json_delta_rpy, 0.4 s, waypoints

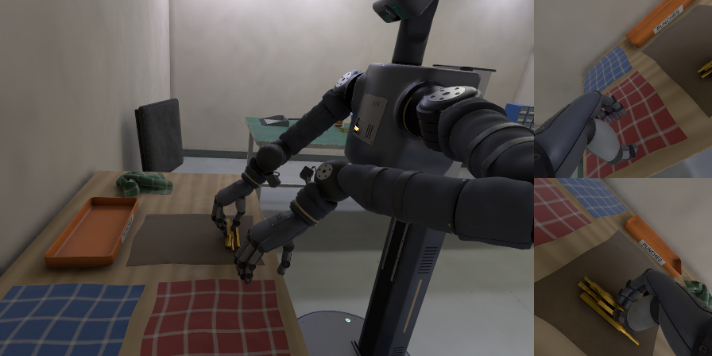R 464 -3 829, 0 0 -100, 99 14 0, 8, tips 16 34 124, 22 58 125, 5 56 125, -12 52 121, -28 54 109. L 412 267 892, 0 0 -100, -100 0 0, 52, tips 15 -14 124, 21 -81 125, 4 -81 125, -12 -81 122, -27 -83 109. Base. Camera 529 771 1279, -19 -91 -36, -98 16 9

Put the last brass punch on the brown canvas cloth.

{"right": {"position": {"x": -0.9, "y": 0.3, "z": -0.1}, "grip": 0.12, "thumb": {"thumb_x": 0.0, "thumb_y": -2.2, "thumb_z": 0.3}, "index": {"index_x": -0.2, "index_y": 2.7, "index_z": 0.1}, "middle": {"middle_x": 0.0, "middle_y": 2.6, "middle_z": 0.1}, "ring": {"ring_x": -0.1, "ring_y": 2.5, "ring_z": 0.0}, "little": {"little_x": 0.0, "little_y": 2.5, "little_z": 0.0}}, "left": {"position": {"x": -0.1, "y": -0.1, "z": 0.1}, "thumb": {"thumb_x": 0.1, "thumb_y": 0.3, "thumb_z": 0.0}, "index": {"index_x": 0.0, "index_y": 0.5, "index_z": -0.8}, "middle": {"middle_x": 0.0, "middle_y": 0.1, "middle_z": 0.0}, "ring": {"ring_x": 0.0, "ring_y": -0.1, "ring_z": 0.0}}}
